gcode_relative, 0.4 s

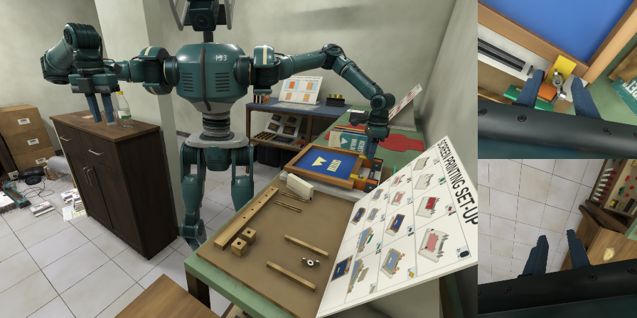R 367 -254 293, 1 0 -100, -1 100 0, 29. L 100 653 90, 0 0 -100, -98 21 0, 44. Base. Camera 967 202 450, -90 -9 -42, -9 100 -1

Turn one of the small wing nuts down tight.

T2 G91 G1 X-0.6 Y0.0 Z0.0 A0.1 B-0.4 C-11.4 S0.1
